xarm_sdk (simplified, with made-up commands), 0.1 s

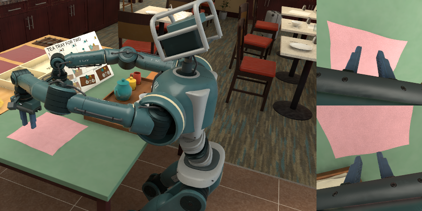R 593 33 100, 0 0 -100, 100 -2 0, 33. L 599 234 100, 1 -1 -100, 100 -2 1, 34. Base. Camera -221 1007 810, 29 -82 -49, -93 -37 8
right.set_servo_cartesian([592.9, 32.5, 100.2, -180.0, -0.2, 88.8])
right.set_gripper_position(255)
left.set_servo_cartesian([599.0, 233.9, 100.1, 179.7, 0.4, 88.9])
left.set_gripper_position(261)
base.move(0.0, 0.0, 0.0)

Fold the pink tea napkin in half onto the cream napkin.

right.set_servo_cartesian([593.1, 30.4, 65.2, -180.3, 0.2, 88.3])
left.set_servo_cartesian([597.3, 232.8, 66.1, 179.7, 0.4, 88.4])
base.move(0.0, 0.1, 0.0)
